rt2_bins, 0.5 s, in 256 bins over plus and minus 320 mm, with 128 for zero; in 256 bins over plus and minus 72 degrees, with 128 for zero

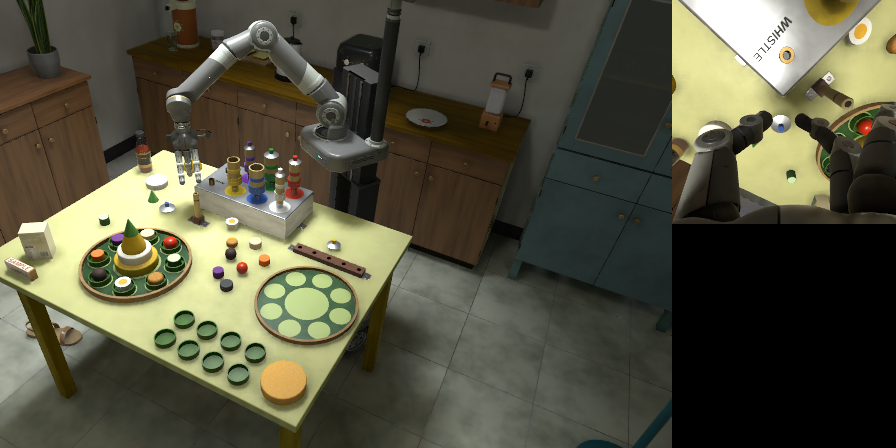R 609 -181 1034, -2 7 -100, 32 95 6, 30, tips 0 -28 175, 30 123 159, 0 25 178, -30 125 157. Base. Camera 1183 1558 2133, -49 -63 -60, -82 56 8

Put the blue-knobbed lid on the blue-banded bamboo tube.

0 161 120 100 127 126 128 205 128 128 128 128 128 128 128 128 128 128 128 128 128 128 128
